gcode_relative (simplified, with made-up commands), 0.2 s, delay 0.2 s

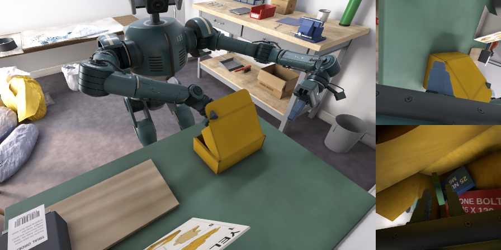R 535 48 71, 62 52 -59, 10 -80 -59, 27. L 618 221 120, 12 -74 -66, 0 -67 75, 0. Base. Camera 890 -380 580, -63 39 -67, 54 84 -1

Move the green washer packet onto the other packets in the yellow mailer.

T1 G91 G1 X2.7 Y1.8 Z-1.7 A0.0 B0.0 C0.0 S9.9
